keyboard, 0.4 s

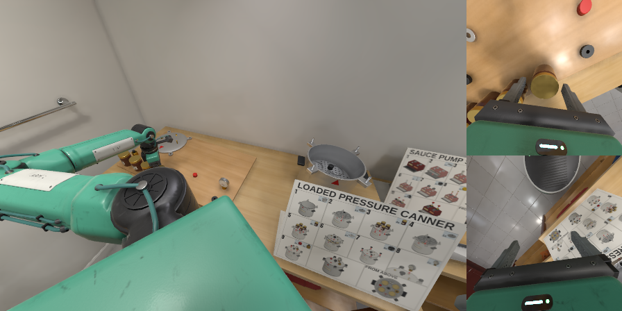R 371 309 -23, 0 100 0, -54 0 84, 110. L -371 567 544, 1 100 0, 43 -1 -91, 76. Base. Head 57 41. Camera 1455, 0 66 75, 100 0 0

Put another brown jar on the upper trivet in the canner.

L> f1 x40
